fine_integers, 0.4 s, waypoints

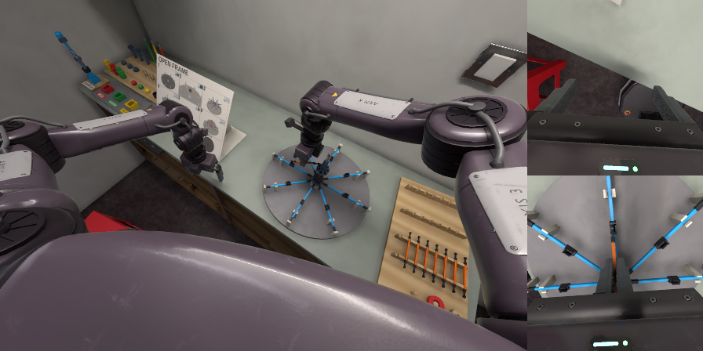R 559 -15 873, 0 -1 -100, 94 -35 0, 4. L 436 333 828, 0 0 -100, 0 -100 0, 110. Base. Camera 122 20 1482, 49 13 -86, 26 -96 0
55945,-1452,87345,25835,17840,-95,373,43580,33341,82794,31395,6,-26,11000,0,0,0

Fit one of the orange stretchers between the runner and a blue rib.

55863,-1736,87177,25837,17839,-87,43,43576,33323,82811,31402,4,-6,11000,2,2,-1
